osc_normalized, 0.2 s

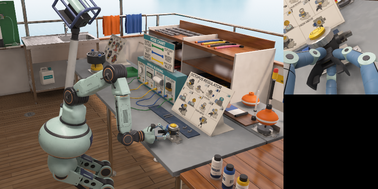R 460 -296 53, 97 22 -10, 3 -54 -84, 14, tips 0 -17 144, 10 6 143, -14 9 144. Base. Camera 48 -1683 883, 18 91 -38, 98 -19 0

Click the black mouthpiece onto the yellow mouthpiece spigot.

[-0.011, -0.001, 0.000, 0.000, 0.000, 0.000, 0.83, 0.000, 0.000, 0.000, 0.000, 0.000, 0.000, 0.000, 0.000, 0.000, 0.000, 0.000, 0.000]
